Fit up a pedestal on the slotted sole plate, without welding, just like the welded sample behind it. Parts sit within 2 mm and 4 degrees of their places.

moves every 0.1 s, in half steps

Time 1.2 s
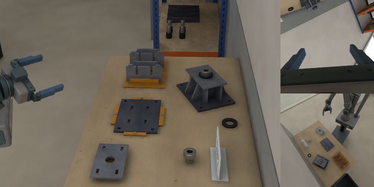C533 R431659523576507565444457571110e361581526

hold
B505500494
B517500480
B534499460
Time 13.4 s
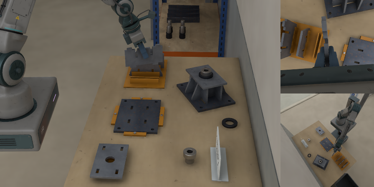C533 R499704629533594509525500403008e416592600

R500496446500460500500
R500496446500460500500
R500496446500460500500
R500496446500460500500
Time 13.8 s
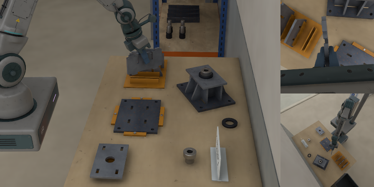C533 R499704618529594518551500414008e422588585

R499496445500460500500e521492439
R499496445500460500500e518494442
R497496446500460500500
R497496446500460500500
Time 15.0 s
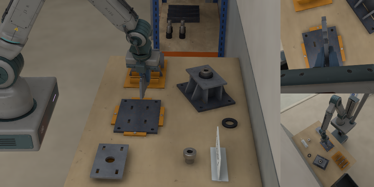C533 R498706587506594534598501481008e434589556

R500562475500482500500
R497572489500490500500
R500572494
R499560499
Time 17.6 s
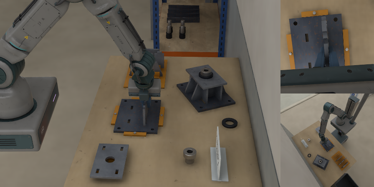C533 R498731584503594535599501490008e450602550

R499504499
hold
hold
R499502499500500500530
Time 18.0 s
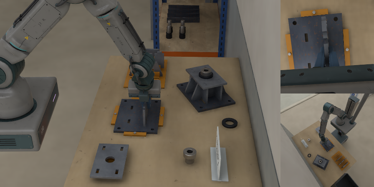C533 R498731584503593535599500490008e450602550

hold
hold
hold
hold
hold
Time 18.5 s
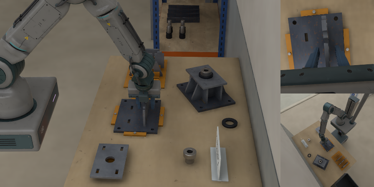C533 R498732583503593535599500490038e451603550

R500480500
R501456501
R500426503
R500410508500502500500
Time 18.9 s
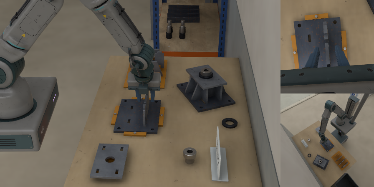C533 R498724584503594535599500490038e446598551

R501410524500512500500
R500426545500522500500
R500456565500530500500
R500482574500536500500
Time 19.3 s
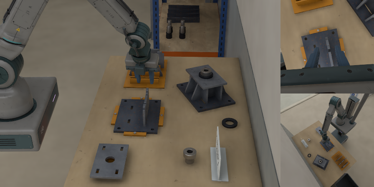C533 R498709591508594534597500477038e435590558

R501498578500538500500
R500500579501540499500
R501498578501540499500
R500498576501540499500
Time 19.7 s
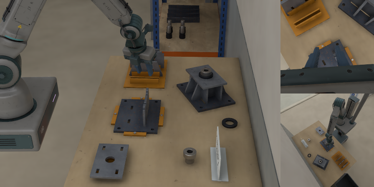C533 R498709609518593531586500448038e432589568

R501498575500538500500
R500498576500538500500
R500498576501540499500
R498498578501540499500
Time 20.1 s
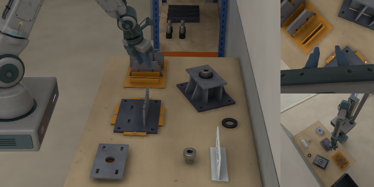C533 R498709622525593526571500430038e428590582

R498498578500540500500
R500498576500538500500e455524599
R500500576499540499500e452530599
R498498578500540497500e452534593
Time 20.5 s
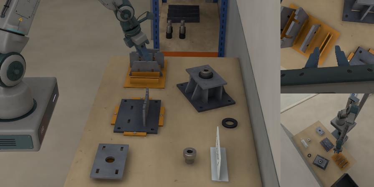C533 R498709639532593516546500411038e420595601

R498498578501540499500e453540589
R498498575501538499500
R497500576500538500500
R497498576501538499500
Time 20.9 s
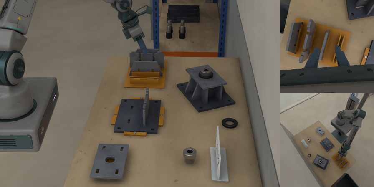C533 R497709654535593508521500402038e411603618

R497498576501540499500
R497502574501538499500
R500518565500534500500
R506536554500528500500
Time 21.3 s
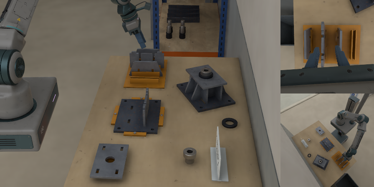C533 R497710668536593498496500400038e405616631

R511554531500518500500
R513564516501508499500
R514568500
R513566499
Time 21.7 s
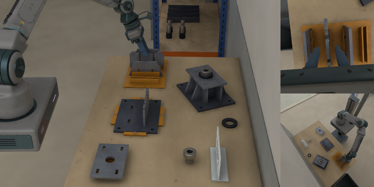C533 R500723671537593496490500401038e408627637

R514558497500500500500
R510546499
R504524499
R501508499
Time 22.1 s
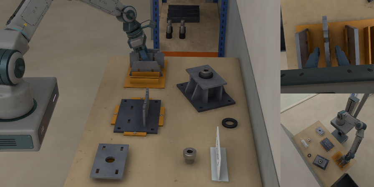C533 R502731671536593496490500401038e412632639

Re496504504
hold
hold
hold
hold
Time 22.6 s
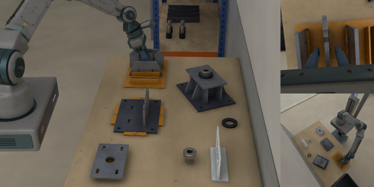C533 R502731671536593496490500401038e411633640

R500498500500500500462
hold
hold
R499500501
hold
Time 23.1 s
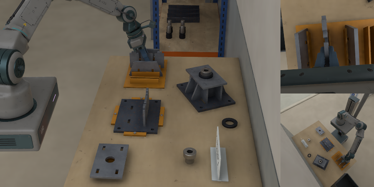C533 R502731671536593496490500401008e411633640

hold
R499478501
R499454501
R501416499501498499500
R499392493501494499500
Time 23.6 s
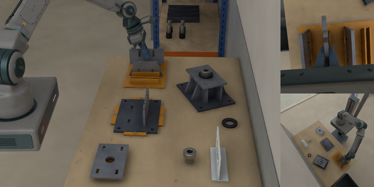C533 R501724671536593496490500401008e410629638

R496386476501486499500
R492400455500478500500
R490434434500470500500
R489464424500464500500
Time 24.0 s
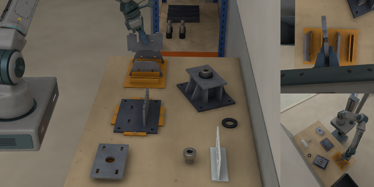C533 R500705664537593502504500400008e407612628

R485488419500460500500
R483492421500460500500
R483496421499460501500e523444421
R485496419499460501500
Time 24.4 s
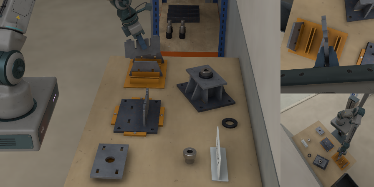C533 R497704648535593512532500405008e411598612

R483498421500460500500
R483496421500460500500
R482496419500460500500
R483496421500460500500
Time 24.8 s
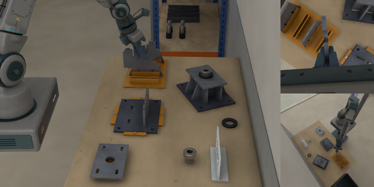C533 R494704633530593522557501418008e418590593

R482494422500460500500
R480494421500458500500
R480496421500458500500
R482498419500460500500
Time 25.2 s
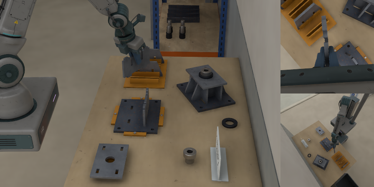C533 R490704617523593530578500438008e422585576

R482498419500460500500
R482496419500460500500e502492451
R480496418500460500500e500494458
R482498419500460500500e501498462
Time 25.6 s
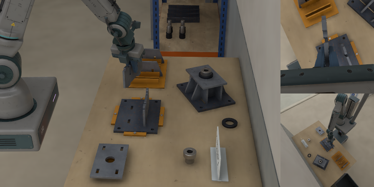C533 R486704601514593535592501462008e422584565

R480512421499460499500
R482526428499462499500
R486546446499472501500
R492560463499482501500
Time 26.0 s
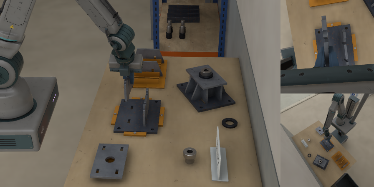C533 R483709587505593537599500486008e427585558

R496570482
R497572492500496500500
R497562497
R499546499
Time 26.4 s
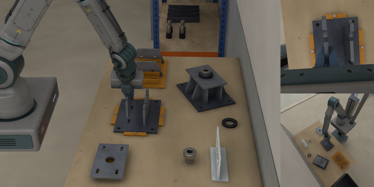C533 R483724585503593537599501490008e439593554

R499522499
hold
hold
hold
R499496499
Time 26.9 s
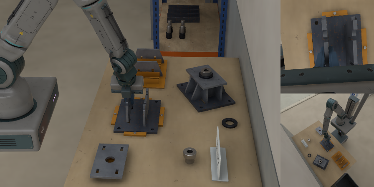C533 R483727585503593537599501490008e441595553

hold
hold
R499496499
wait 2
R499498499
R499502499
R497506500
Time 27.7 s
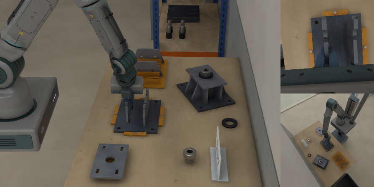C533 R482728585503593537599501490008e442595552

R499508499
R499506499
R501506499
R500508500
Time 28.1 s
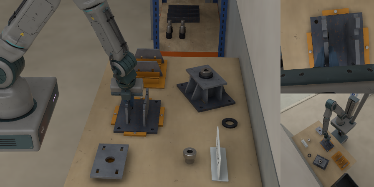C533 R482729585503593538600501490008e443596551

R500512500
R500514500
R500496500
hold
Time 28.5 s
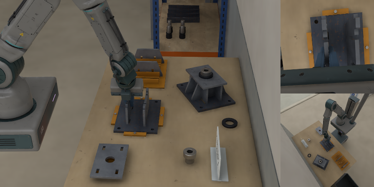C533 R482729585503593538599501490008e443596551

hold
hold
R499496499
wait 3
R497498500
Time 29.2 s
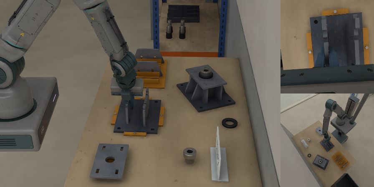C533 R482729585503593537599500490008e443596551

R497502500
R497508500500500500500
R497510500
R497508500
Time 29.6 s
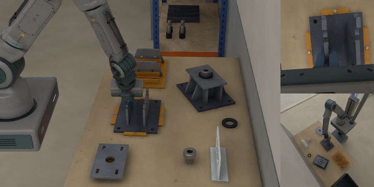C533 R483731585504593537599499490008e444597550

hold
hold
R499496499500500500500
hold
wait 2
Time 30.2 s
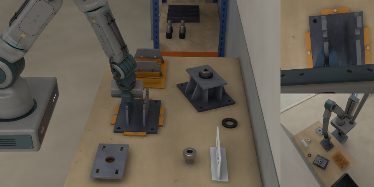C533 R483731585504593537599500490008e445597550

R500500500500500500530
hold
hold
hold
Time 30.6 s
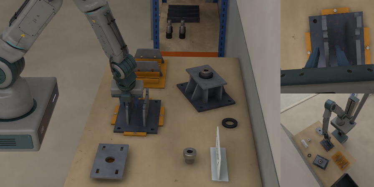C533 R483731585504593537599500490038e445598550

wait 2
R497482500
R497460500499500501500
R499428501
R501410507500502500500
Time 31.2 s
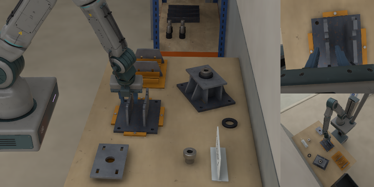C533 R482726585504593537599500490038e439593553

R504412521500512500500
R506428537501522501500
R510458552501532501500
R513484561500536500500
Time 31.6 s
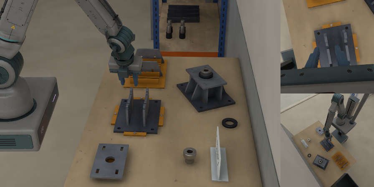C533 R483709591509593536597500476038e426585559

R513500564500538500500
R513502564500540500500
R513500561500540500500
R511500562500540500500
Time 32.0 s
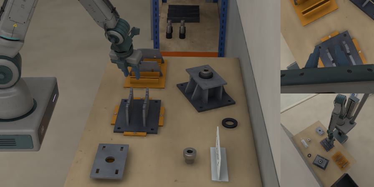C533 R486710604518593532587500451038e425585567

R513500564500538500500
R513500564500538500500
R514500562500540500500
R511500562500540500500
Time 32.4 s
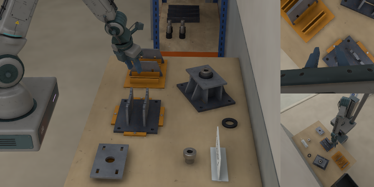C533 R489710616525593526571501430038e423587579

R511500562500540500500
R511500562500538500500
R511500562500538500500
R511500562500540500500
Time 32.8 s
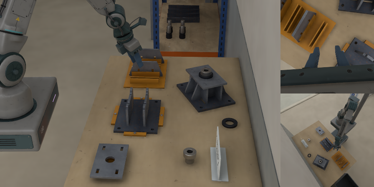C533 R491710629531593519550501413038e417591596

R511500562500540500500
R510500561500540500500e453546595
R510500561500540500500
R508500562499538499500
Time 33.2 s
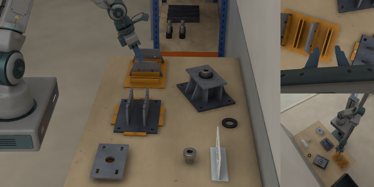C533 R493710641534594509524501403038e408599615

R508500562499538499500
R510504561500538500500
R513520552500534500500
R514538542500528500500
